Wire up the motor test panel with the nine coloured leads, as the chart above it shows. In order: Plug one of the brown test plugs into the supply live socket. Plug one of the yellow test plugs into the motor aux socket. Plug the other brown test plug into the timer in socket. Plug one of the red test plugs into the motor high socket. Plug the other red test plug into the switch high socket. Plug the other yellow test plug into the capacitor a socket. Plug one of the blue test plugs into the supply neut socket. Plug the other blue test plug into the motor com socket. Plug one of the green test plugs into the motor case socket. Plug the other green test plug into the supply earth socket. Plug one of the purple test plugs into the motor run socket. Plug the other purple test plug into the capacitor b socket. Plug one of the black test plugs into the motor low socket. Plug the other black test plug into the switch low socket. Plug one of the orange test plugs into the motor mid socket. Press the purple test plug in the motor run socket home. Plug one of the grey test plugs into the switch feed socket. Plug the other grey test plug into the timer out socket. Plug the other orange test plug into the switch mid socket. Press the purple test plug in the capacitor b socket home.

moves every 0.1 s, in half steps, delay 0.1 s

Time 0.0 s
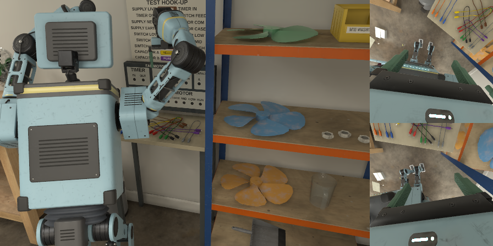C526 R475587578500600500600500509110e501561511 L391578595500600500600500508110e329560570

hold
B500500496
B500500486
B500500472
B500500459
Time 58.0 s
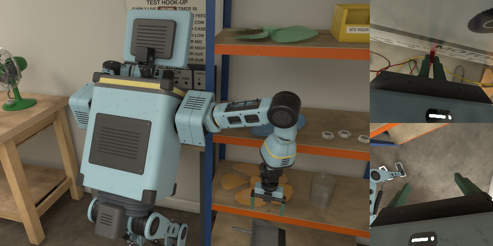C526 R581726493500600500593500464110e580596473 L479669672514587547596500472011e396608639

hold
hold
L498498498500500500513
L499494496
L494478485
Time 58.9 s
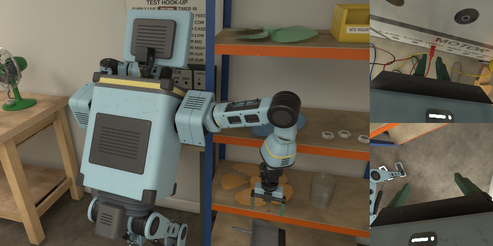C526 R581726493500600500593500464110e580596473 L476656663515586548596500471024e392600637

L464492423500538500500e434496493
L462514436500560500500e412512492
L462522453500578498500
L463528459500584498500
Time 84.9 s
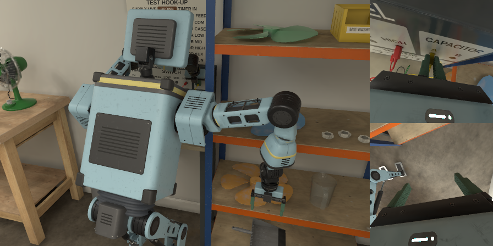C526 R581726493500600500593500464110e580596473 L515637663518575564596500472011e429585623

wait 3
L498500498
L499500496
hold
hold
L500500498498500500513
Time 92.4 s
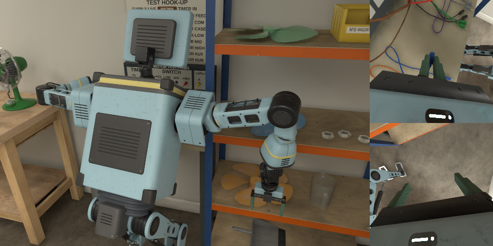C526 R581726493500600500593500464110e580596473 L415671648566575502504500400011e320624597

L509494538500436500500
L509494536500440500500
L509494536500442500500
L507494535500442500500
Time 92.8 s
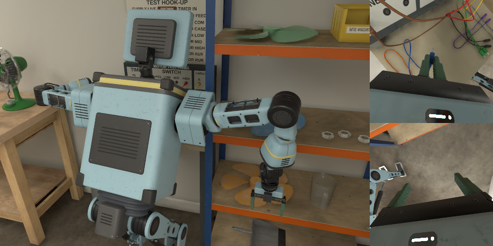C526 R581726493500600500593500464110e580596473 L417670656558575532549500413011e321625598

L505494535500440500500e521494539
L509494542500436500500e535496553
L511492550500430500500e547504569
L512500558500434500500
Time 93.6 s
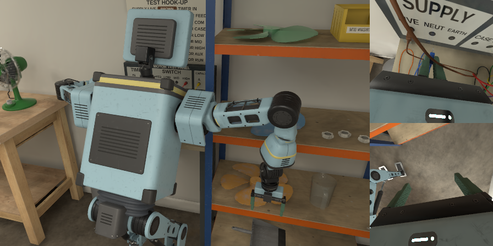C526 R581726493500600500593500464110e580597473 L423670680519574564596500472011e339627621

L504504517
L503502506
L502502502
hold
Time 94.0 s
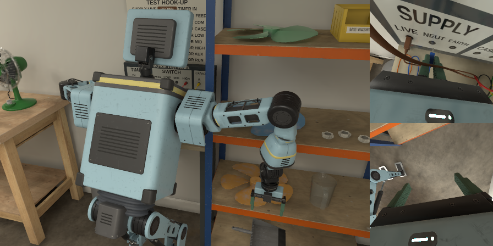C526 R581726493500600500593500464110e580597473 L424671683519574564596500472011e341627622

hold
hold
hold
hold
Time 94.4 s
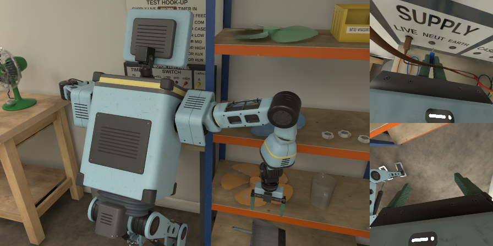C526 R581726493500600500593500464110e580596473 L424671683519574564596500472011e341627622

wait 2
L498498502
L496494503
L496492503498500500500
L496494501
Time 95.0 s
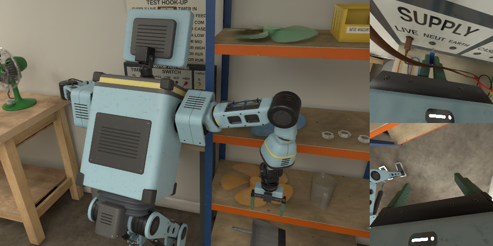C526 R581726493500600500593500464110e580596473 L423670683519574564596500472011e340627622

L496496501
L496494503
L499496506
L501498508498500500500
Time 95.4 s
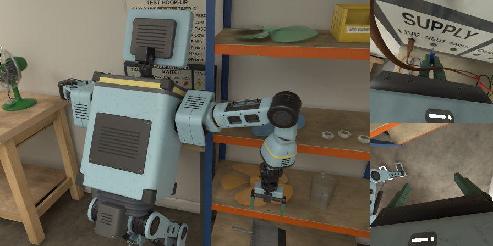C526 R581726493500600500593500464110e580596473 L422669684519575564596500472011e340626621

L503500510
L503500510
L503500510
L503500508
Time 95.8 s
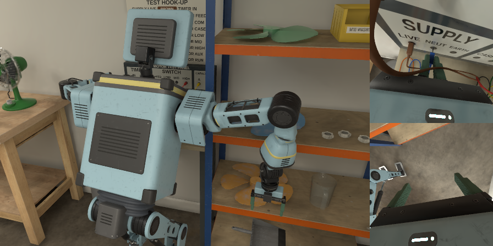C526 R581726493500600500593500464110e580597473 L423669686519575563596499472011e341626622

L504500513
L504500515
L504500515
L504500515
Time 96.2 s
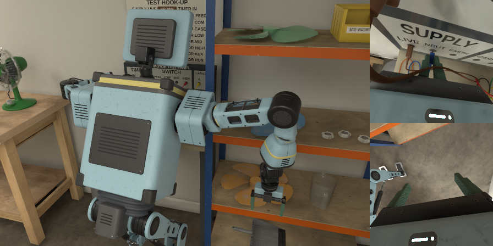C526 R581726493500600500593500464110e580597473 L423669687519576562596499472011e342626623

L504500517
L506500519
L506500519
hold
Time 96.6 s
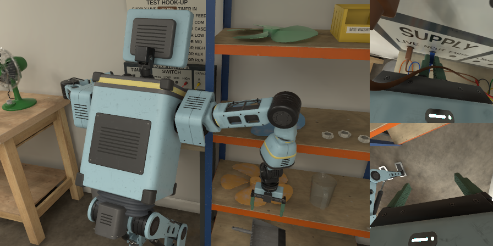C526 R581726493500600500593500464110e580597473 L424669689519576562596499472011e343627624

L500500502502500500500
hold
hold
hold
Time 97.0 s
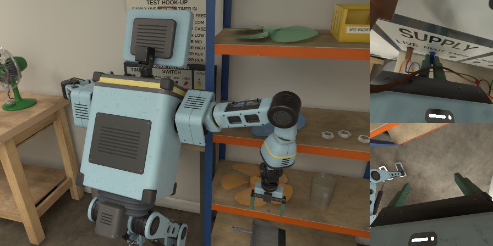C526 R581726493500600500593500464110e580597473 L424669689519576562596500472011e343627624

hold
hold
L500500500
L498500498
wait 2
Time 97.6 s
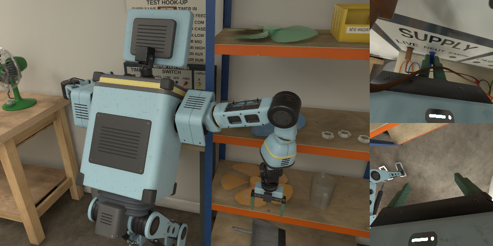C526 R581726493500600500593500464110e580596473 L424669689519575563596500472011e343627623

L500500500500500500513
L498498498
L494482485
L490464468
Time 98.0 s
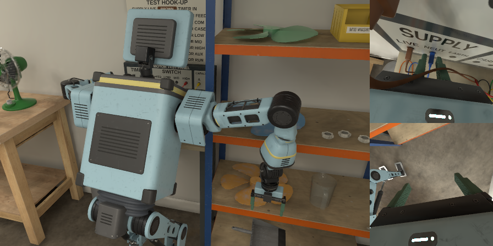C526 R581726493500600500593500464110e580597473 L423666686519575563596500472024e342626623

L487444448
L481436431500502500500
L475458418500516500500
L473488416500536500500
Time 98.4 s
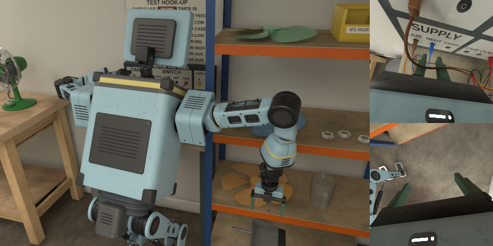C526 R581726493500600500593500464110e580596473 L419656673522575562594500467024e334623616

L479510435500554500500
L486518456498564500500
L490520468498568500500
L490518472500566498500
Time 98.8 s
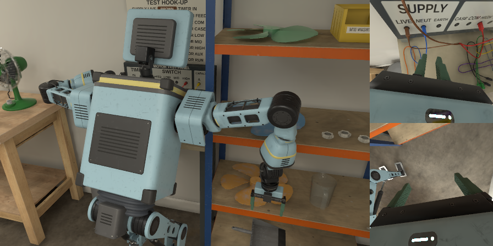C526 R581726493500600500593500464110e580597473 L415659662546576547571500430024e322623601

L490516472500562498500
L490516470500562498500
L490516470500564500500
L490518470500568500500
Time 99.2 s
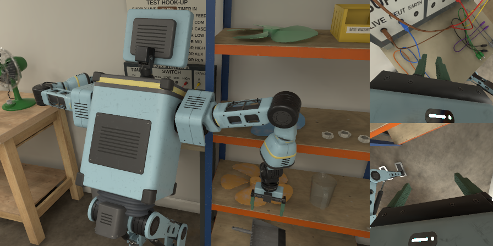C526 R581726493500600500593500464110e580597473 L413663656563575521532500405024e319623595

L488520466500574500500
L487522464500578500500
L487520462500582498500
L486522458500584498500e528502548
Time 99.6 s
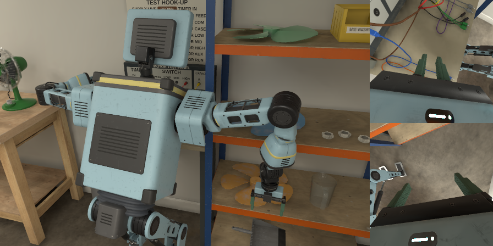C526 R581726493500600500593500464110e580596473 L410667648564575483476499403024e322625601

L483522449500584500500
L480520441500584500500
L477524432500584500500
L477522434500584500500
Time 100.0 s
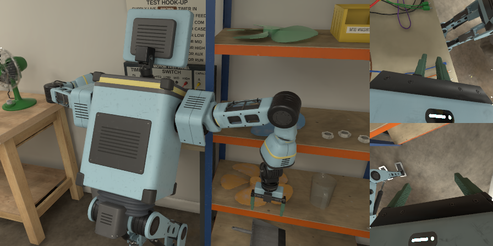C526 R581726493500600500593500464110e580597473 L405673634539574445418500442024e328626610

L479522445500584500500
L485522464500584500500
L492522487500580500500e559508556
L497520504500572500500
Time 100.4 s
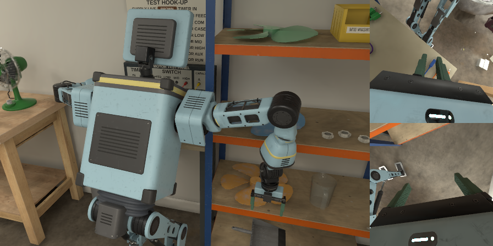C526 R581726493500600500593500464110e580596472 L402677628505574433400500493024e338629619

L499514506500552500500
L498510500500532502500
L498504498500516500500
L498502498500506500500
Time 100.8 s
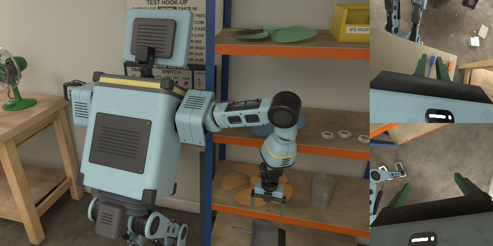C526 R581726493500600500593500464110e580597472 L402679628486574434402500521024e345630625

hold
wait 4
L502500502
hold
hold
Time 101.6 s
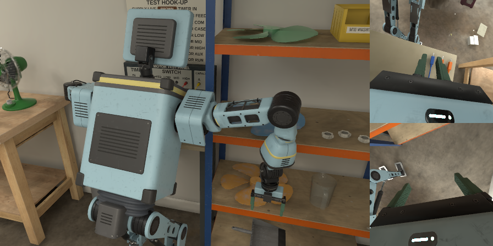C526 R581726493500600500593500464110e580597472 L402679628486574434402500521024e345630625

hold
L491522495500502500500
L483546492500504500500
L483558492500504500500
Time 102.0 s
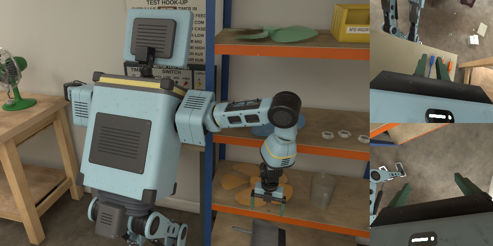C526 R581726493500600500593500464110e580597472 L400684628485574434403500522024e344632624

L489556494
L495544495e502508500
L498530498
L500516500
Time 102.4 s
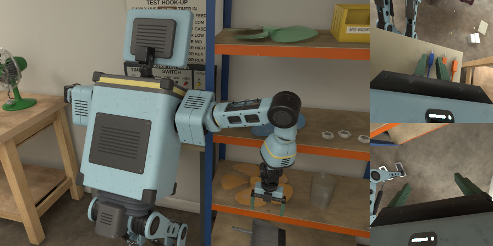C526 R581726493500600500593500464110e580597472 L399693627484574434403500523024e344634624

hold
hold
L500502500502500500476
hold
hold
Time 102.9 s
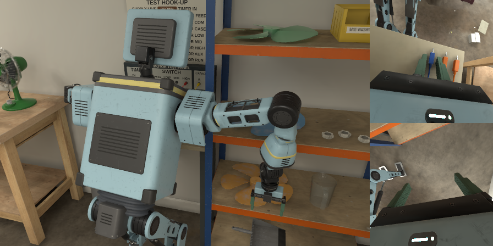C526 R581726493500600500593500464110e580596472 L399694627484575435403500523012e344634624

hold
hold
hold
L496482487
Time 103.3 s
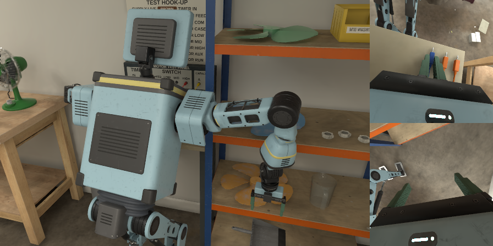C526 R581726493500600500593500464110e580597472 L399694627484574435403500523011e344634624

L493460475
L496428471500494500500
L503410476498482500500
L529430496498454500500
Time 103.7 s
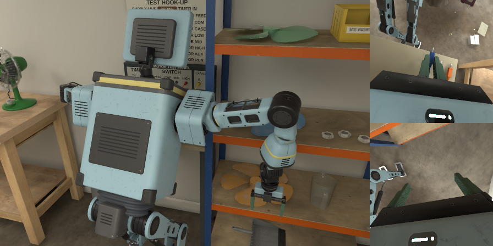C526 R581726493500600500593500464110e580597473 L399678621491575434401500513011e338630620

L554462519498428500500
L564482535498416500500e480486483
L565490539500412500500
L566490537500410500500
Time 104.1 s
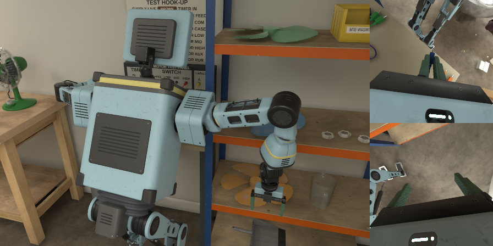C526 R581726493500600500593500464110e580597473 L411675627526574438408499460011e334627616

L566492537500412498500
L567492539502412498500
L565492539502412500500
L562492537500418500500
